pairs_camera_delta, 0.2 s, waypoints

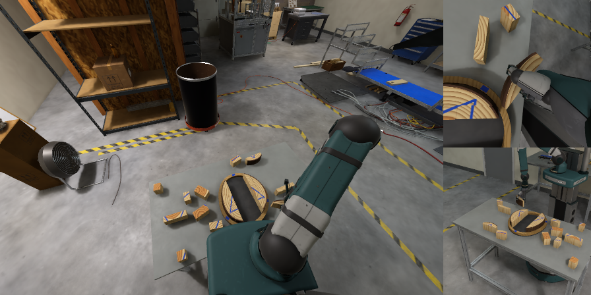R 303 337 846, -58 41 70, 77 55 32, 0, tips 70 80 80, 23 52 77, 5 52 79. Base. Camera 976, 0 -65 -76

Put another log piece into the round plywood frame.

position x=-10 y=+18 z=-17 rotation rx=+0.0 ry=-16.0 rz=-18.6 thumb thumb_x=-11 thumb_y=+5 thumb_z=-2 index index_x=+0 index_y=+0 index_z=+0 middle middle_x=+0 middle_y=+1 middle_z=+0 | base forward=+0 left=+0 turn_left=+0.0
